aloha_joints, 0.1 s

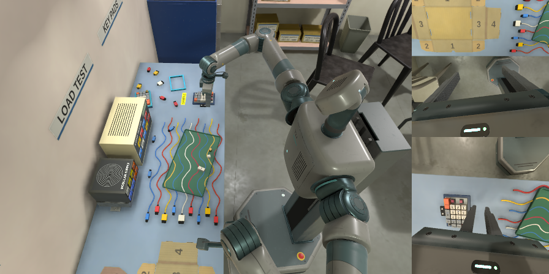R joints 63 89 -66 122 -92 88 46, 412 -517 61, 0 0 -100, 24 97 0, 26. L joints 115 64 -85 125 -65 106 -115, 430 336 273, 0 0 -100, 0 -100 0, 128. Torso joints 698. Base. Camera 512 476 1119, -5 -58 -81, -100 10 -1
[2.003, 1.126, -1.478, 2.181, -1.130, 1.849, -2.014, 1.00, 1.105, 1.561, -1.144, 2.127, -1.603, 1.537, 0.806, 0.20, 0.698, 0.000, 0.000, 0.000]

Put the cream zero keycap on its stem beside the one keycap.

[2.003, 1.127, -1.478, 2.183, -1.130, 1.848, -2.014, 1.00, 1.152, 1.423, -1.153, 2.211, -1.619, 1.601, 1.076, 0.20, 0.698, 0.000, 0.000, 0.000]
